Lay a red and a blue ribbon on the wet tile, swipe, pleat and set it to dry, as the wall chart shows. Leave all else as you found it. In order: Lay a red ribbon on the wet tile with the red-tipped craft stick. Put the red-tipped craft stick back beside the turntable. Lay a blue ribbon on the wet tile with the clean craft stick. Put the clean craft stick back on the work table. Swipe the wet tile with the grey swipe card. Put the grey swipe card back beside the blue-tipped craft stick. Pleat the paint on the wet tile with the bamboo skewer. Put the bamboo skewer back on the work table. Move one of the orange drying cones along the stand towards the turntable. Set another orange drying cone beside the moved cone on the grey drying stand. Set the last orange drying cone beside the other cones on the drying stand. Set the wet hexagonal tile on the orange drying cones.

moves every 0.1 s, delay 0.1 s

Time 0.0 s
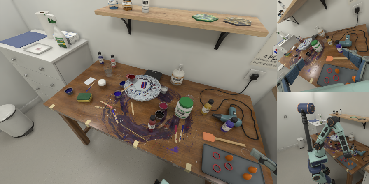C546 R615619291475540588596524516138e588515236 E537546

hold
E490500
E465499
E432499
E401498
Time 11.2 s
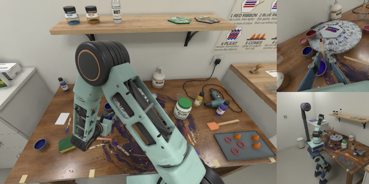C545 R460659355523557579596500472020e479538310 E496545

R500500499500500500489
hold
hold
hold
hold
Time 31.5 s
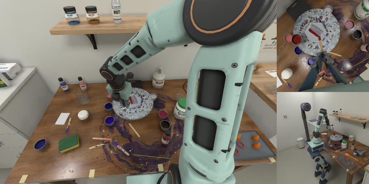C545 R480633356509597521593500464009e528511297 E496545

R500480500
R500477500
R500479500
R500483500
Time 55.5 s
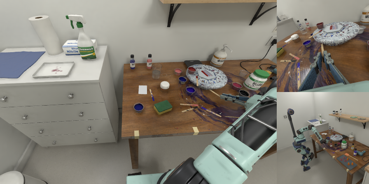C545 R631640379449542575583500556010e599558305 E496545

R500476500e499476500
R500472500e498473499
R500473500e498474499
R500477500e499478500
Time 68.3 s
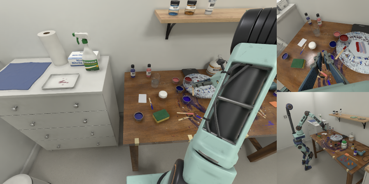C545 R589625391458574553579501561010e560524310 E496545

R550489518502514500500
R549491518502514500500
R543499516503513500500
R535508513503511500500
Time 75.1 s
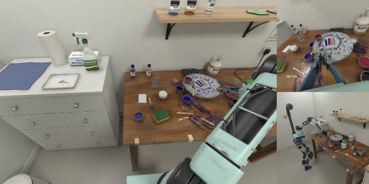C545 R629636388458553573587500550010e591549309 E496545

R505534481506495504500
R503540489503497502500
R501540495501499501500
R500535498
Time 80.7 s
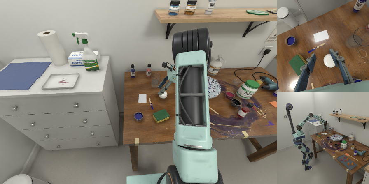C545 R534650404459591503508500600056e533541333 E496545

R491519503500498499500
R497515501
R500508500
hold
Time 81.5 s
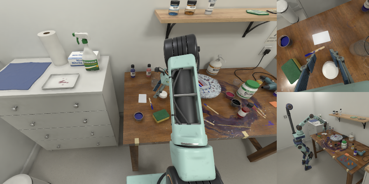C545 R528659406462593501504500600057e529546336 E496545

R481508503
R475510503
R471512503
R471512504
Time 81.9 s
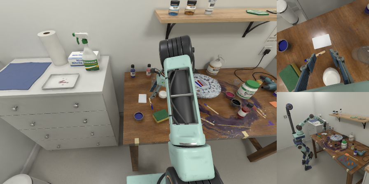C545 R521662407463593501504500600057e526547337 E496545

R476513503
R484512502
R492510501
R497507501
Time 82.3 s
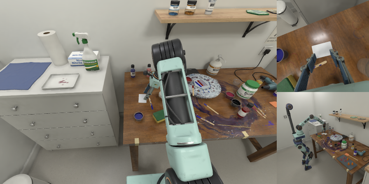C545 R511667408463593501504500600057e521550338 E496545

hold
hold
hold
R500501500
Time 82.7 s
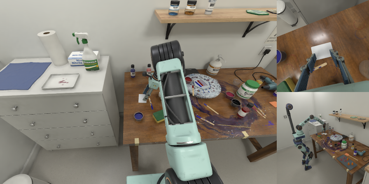C545 R510669408463593501504500600057e520552339 E496545

R500502500
R500503499
R500503500
R500503500
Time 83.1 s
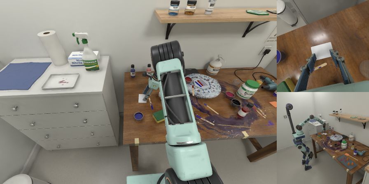C545 R510670408463593501504500600057e520552339 E496545

R500502500
R500502500
R500503500
R500503500
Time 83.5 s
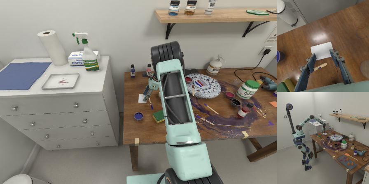C545 R510671408463593501504500600056e521553339 E496545

R500503500
R500503500
R500500500
hold
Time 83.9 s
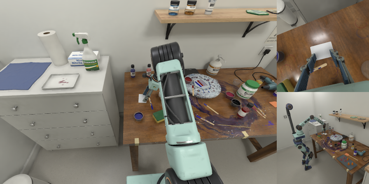C545 R510672408463593501504500600057e521553340 E496545

hold
hold
hold
hold
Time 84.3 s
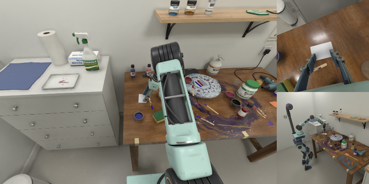C545 R510672408463593501504500600057e521553340 E496545

R500502500
R500504500
hold
hold
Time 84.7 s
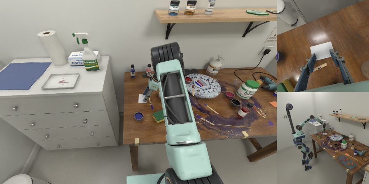C545 R510672408463593501504500600057e521553340 E496545

R495504500
R490504499
R480504499500498500500
R473504499
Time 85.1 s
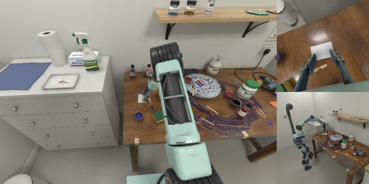C545 R508672408463593501504500600057e520553340 E496545

R470504498501498500500
R469504498501497500500
R469504499500497501500
R468504499500497501500
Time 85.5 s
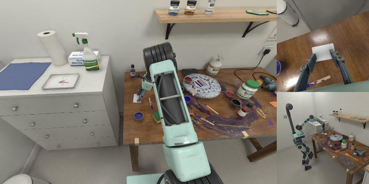C545 R497672408464593500500500600056e514553339 E496545

R469504498500497500500
R469504498501497500500
R470504499501497501500
R472504499
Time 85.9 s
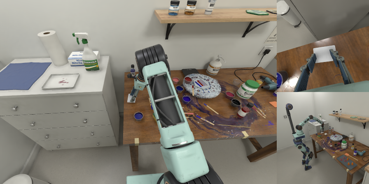C545 R484672407463593498495500600056e508555338 E496545

R478504499501499500500
R484504499501499500500
R492504500
hold
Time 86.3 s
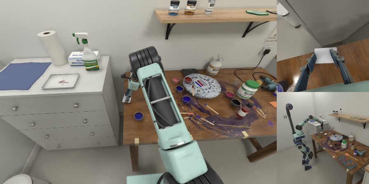C545 R475672407463593497493500600056e503556337 E496545

hold
R499501500
R499499500
R500495501500503501500
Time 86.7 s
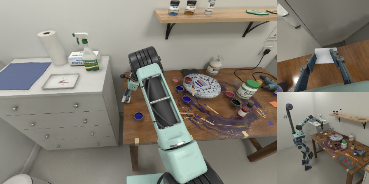C545 R474672407463593498493500600056e503556337 E496545

R502492503500507501500
R503493505500511501500
R503497505500513500500
R503500504500511500500
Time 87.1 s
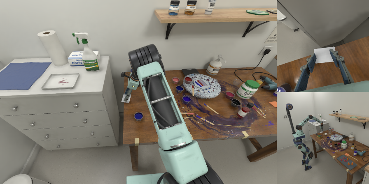C545 R475670408462592501503500600056e503553336 E496545

R501500502500507500500
R501501501
hold
hold
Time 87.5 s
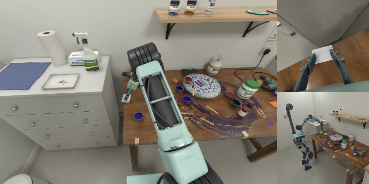C545 R475670409463593505514500599056e503552335 E496545

hold
R500501500
R499502500
R499503500
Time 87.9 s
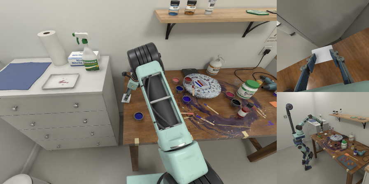C545 R476670409463593505514500599056e503552335 E496545

R500503500
R500502500
R500502500
R500503500
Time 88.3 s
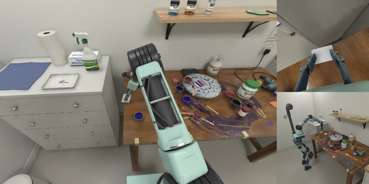C545 R475671409463593505514500599057e503553335 E496545

R500503500
R500502500
R500502500
R500504500
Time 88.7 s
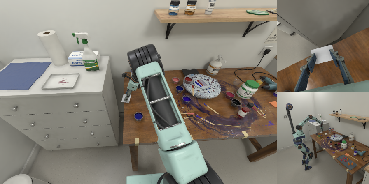C545 R475672409463593505514500599056e503554336 E496545

R500500500
hold
hold
hold
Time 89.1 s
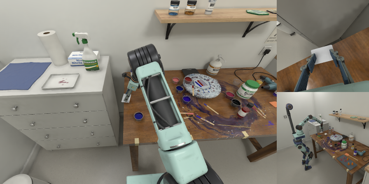C545 R475672409463593505514500599056e503554336 E496545

hold
hold
R500502500
R500504500
